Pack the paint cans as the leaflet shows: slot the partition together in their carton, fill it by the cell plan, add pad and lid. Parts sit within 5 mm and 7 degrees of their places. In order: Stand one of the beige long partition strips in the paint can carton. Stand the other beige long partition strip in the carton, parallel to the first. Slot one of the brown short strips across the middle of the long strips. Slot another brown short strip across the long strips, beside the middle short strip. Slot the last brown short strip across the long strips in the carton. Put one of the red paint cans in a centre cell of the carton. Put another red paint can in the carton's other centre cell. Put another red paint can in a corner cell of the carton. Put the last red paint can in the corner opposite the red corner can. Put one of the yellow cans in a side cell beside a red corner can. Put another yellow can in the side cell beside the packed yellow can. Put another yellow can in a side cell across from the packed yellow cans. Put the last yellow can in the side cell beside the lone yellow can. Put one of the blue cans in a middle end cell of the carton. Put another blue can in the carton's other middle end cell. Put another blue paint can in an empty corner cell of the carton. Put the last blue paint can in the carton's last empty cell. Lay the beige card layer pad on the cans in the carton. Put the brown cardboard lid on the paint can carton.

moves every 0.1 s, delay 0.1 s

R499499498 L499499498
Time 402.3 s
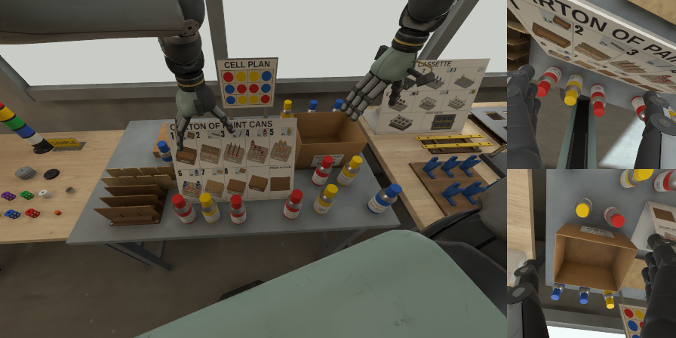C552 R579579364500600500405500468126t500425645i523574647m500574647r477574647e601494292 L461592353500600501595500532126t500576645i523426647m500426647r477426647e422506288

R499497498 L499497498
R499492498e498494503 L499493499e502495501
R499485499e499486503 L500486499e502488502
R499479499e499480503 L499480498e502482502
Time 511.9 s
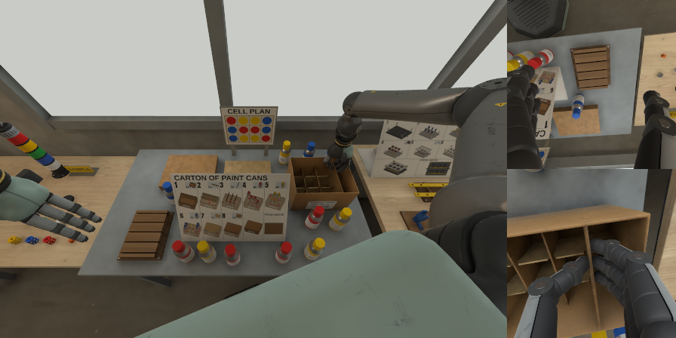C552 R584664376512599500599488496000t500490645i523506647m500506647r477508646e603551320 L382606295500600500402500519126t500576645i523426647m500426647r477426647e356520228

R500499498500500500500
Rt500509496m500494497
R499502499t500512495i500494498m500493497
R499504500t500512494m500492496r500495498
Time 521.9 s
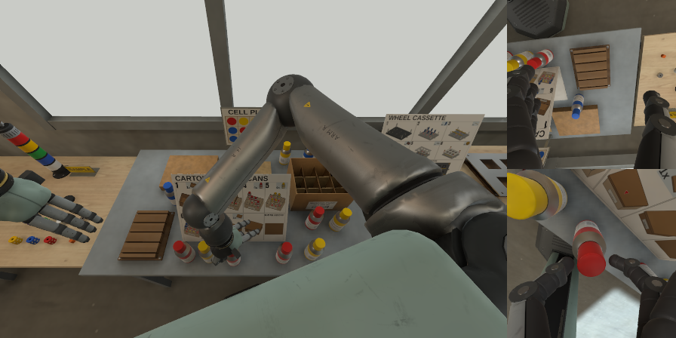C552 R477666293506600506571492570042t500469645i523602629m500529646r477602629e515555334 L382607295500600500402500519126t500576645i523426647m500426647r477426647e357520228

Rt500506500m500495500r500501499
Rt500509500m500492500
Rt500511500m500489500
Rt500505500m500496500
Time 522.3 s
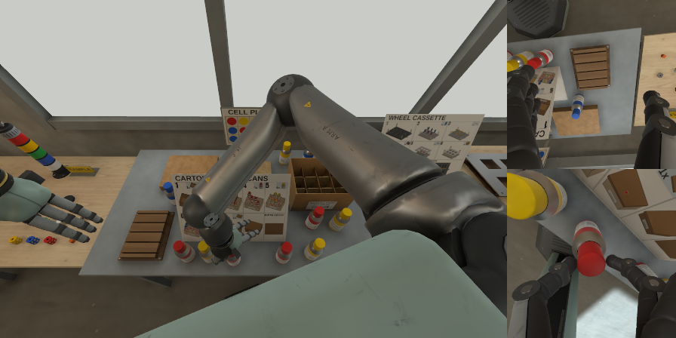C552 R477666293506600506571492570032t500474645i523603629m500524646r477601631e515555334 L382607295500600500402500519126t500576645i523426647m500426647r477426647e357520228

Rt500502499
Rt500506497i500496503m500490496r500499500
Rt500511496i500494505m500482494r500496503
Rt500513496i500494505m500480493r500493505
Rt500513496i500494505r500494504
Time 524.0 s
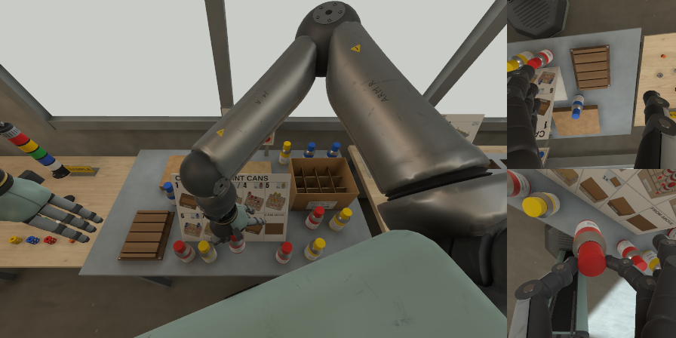C552 R483634298507600505584491554028t500477645i523578645m500522646r477586641e528527335 L382607295500600500402500519126t500576645i523426647m500426647r477426647e357520228

R535453529500518500500e563464490
R539458532500519499500r500495502e565475488
R542461535500519499500e564475481
R543465537500519500500r500497501e561481478
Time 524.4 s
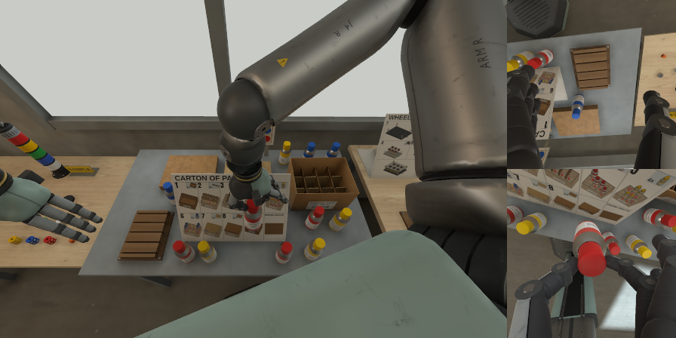C552 R497613311508600503595491529028t500477645i523578645m500522646r477582643e555510330 L382607295500600500402500519126t500576645i523426647m500426647r477426647e357520228

R544470538500520500500r500497501e554485475
R547473540500520499500e548490475
R548476540500520499500e542497478
R548480541500520499500e533496479
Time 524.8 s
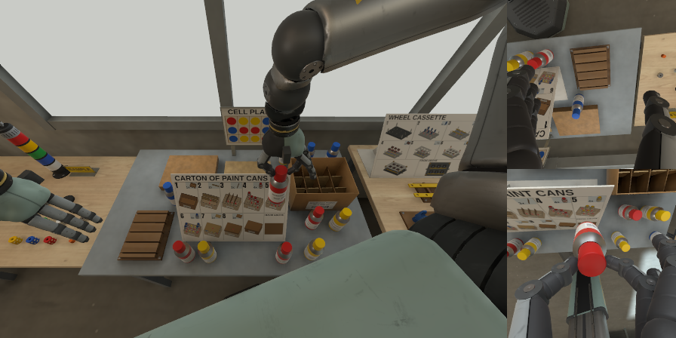C552 R516599327508600500600492500028t500477645i523578645m500522646r477579644e580503318 L382607295500600500402500519126t500576645i523426647m500426647r477426647e356520228

R548484542500519499500e526498482
R549488543501519499500e522504488
R549497542501518499500e517510495
R549507543501517499500e513513500
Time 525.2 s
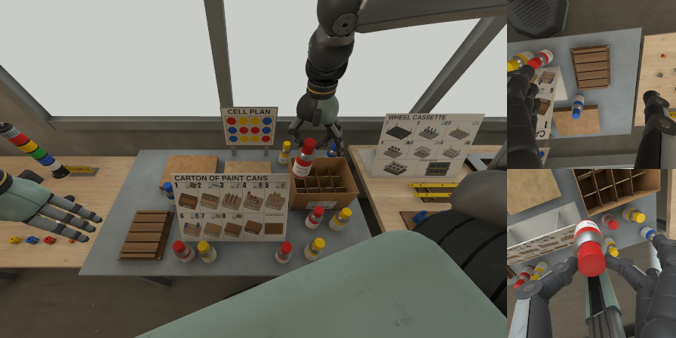C552 R537592345507600497595492471028t500477645i523578645m500522646r477578645e594504310 L382607295500600500402500519126t500576645i523426647m500426647r477426647e356520228

R545522539501516499500e508518507
R539536533501516499500e505523512
R528549524501514499500e504529515
R518555514501512498500e501529516
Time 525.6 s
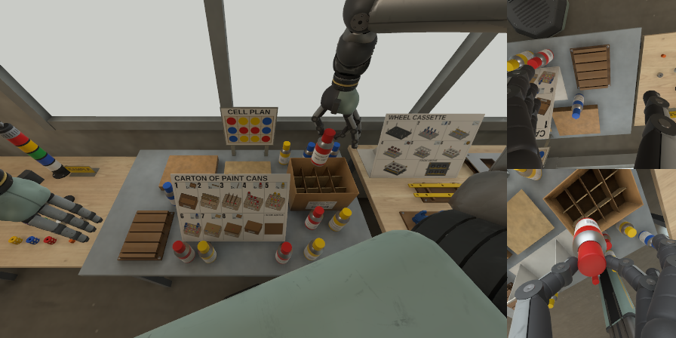C552 R556601361506600495585492448028t500477645i523578645m500522646r477578645e600512311 L382607295500600500402500519126t500576645i523426647m500426647r477426647e356520228

R509549507501510499500e499527515
R503535502501507499500e500523511
R500518499e501515506
R499505498501501500500
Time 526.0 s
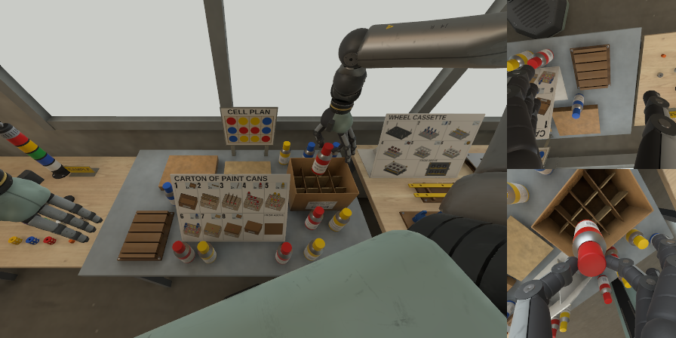C552 R562622365507600494576491436028t500477645i523578645m500522646r477578645e601523316 L382607295500600500402500519126t500576645i523426647m500426647r477426647e356520227

hold
hold
hold
hold
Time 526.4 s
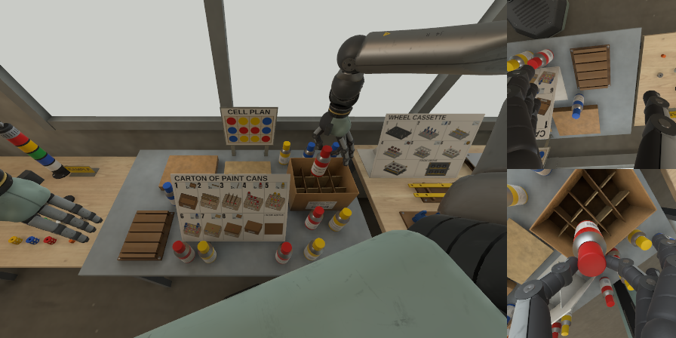C552 R561623365507600494576491435028t500477645i523578645m500522646r477578645e601525317 L382607295500600500402500519126t500576645i523426647m500426647r477426647e356520228

hold
hold
hold
R498509500
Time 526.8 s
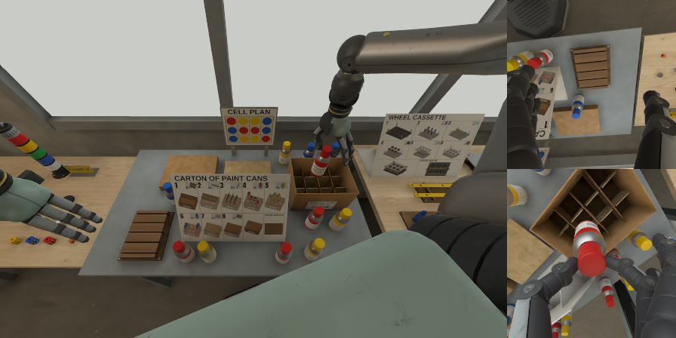C552 R561623365507600494576491436028t500477645i523578645m500522646r477578645e601525317 L382607295500600500402500519126t500576645i523426647m500426647r477426647e356520228

R497521501
R498531501e496520510
R499536500e498528510
R501541499e498528509
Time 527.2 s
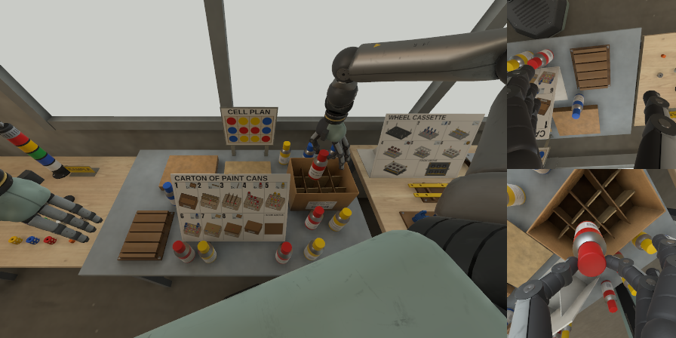C552 R561631366507600494576491436028t500477645i523578645m500522646r477578645e600529320 L382607295500600500402500519126t500576645i523426647m500426647r477426647e356520228

R501540499e497527508
R500540497501500500500e497528507
R499539497e497528506
R500535498501500500500e494524506
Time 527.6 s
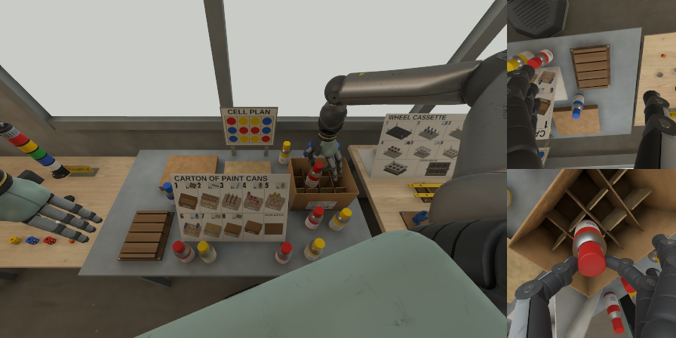C552 R560650366507600494576491436028t500477645i523578645m500522646r477578645e599542323 L382607295500600500402500519126t500576645i523426647m500426647r477426647e356520227

R500529499
R500519499
R500512498
R500505499
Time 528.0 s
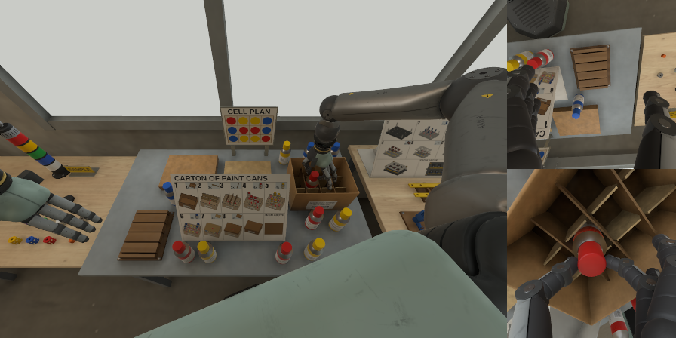C552 R561663365507600494576491436028t500477645i523578645m500522646r477578645e598549325 L382606295500600500402500519126t500576645i523426647m500426647r477426647e356520227

hold
hold
hold
R500499499t500510497m500485495
Rt500503499m500495499
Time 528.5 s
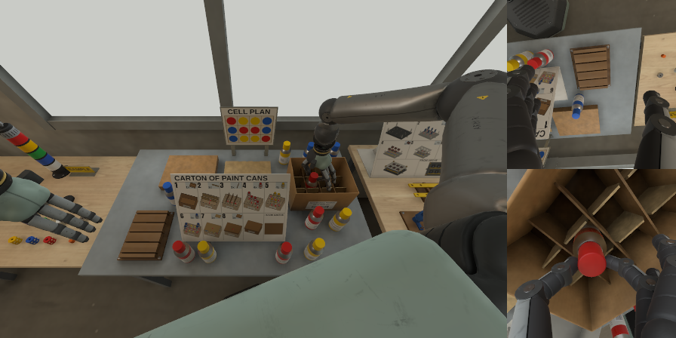C552 R561664366507600495576491436028t500477645i523578645m500522646r477578645e597550325 L382607295500600500402500519126t500576645i523426647m500426647r477426647e356520228

Rt500499500m500501500
hold
Rt500499500
Rt500499500m500501500
Rt500497500i500502499m500502500r500502499
Rt500497500
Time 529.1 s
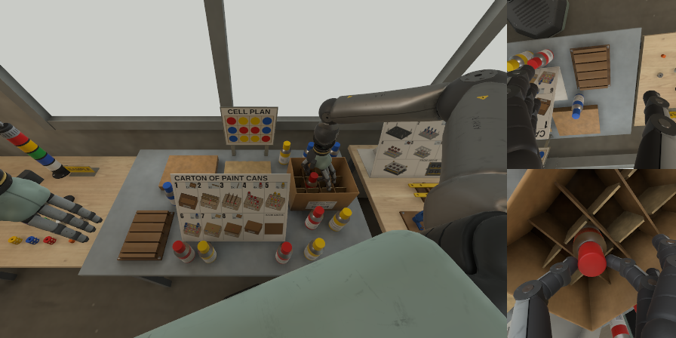C552 R561664366507600495576491436032t500475645i523578645m500524646r477578645e597550325 L382607295500600500402500519126t500576645i523426647m500426647r477426647e356520228

hold
Ri500511495r500511494
Ri500513493r500513493
Ri500517490r500517489
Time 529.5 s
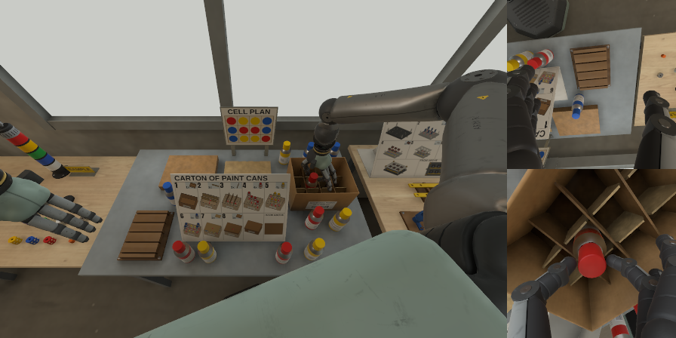C552 R561664366507600495576491436036t500472645i523584642m500526647r477584642e597550325 L382607295500600500402500519126t500576645i523426647m500426647r477426647e356520228

Ri500513491r500514491
Ri500510492r500510492
Ri500506495r500506495
R500497499t500499500m500502500r500502498
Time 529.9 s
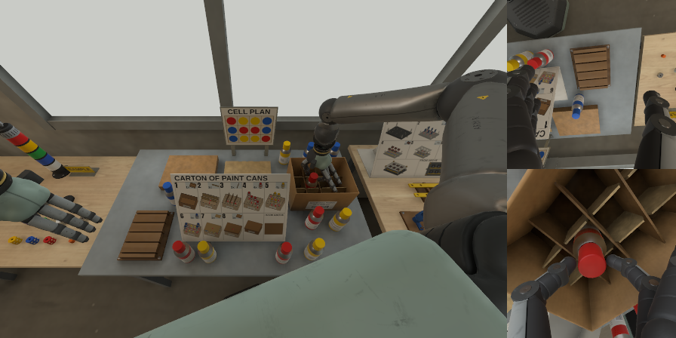C552 R561664366507600495576491436037t500472645i523598633m500526647r477601631e597550325 L382607295500600500402500519126t500576645i523426647m500426647r477426647e356520228

R500485499t500496500m500505500
R500469498r500502498
R499453495500503500500t500496500r500503497
R496444489500506500500r500504496
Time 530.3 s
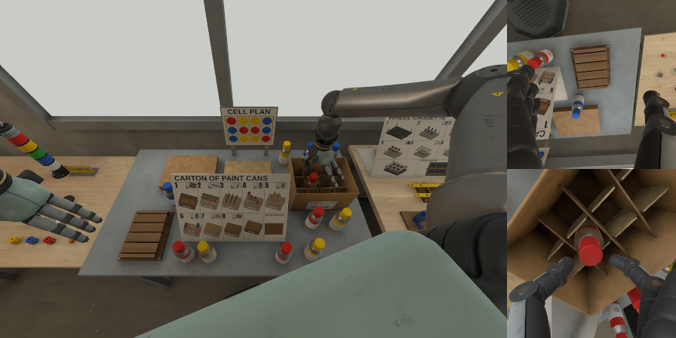C552 R560656365507600495576492435043t500469645i523602630m500530647r477599633e599547323 L382607295500600500402500519126t500576645i523426647m500426647r477426647e356520227

R490447476500508500500r500503498
R484456463500509500500e510481489
R479475452499510499500r500504496e507487493
R475491445499511499500e502496498
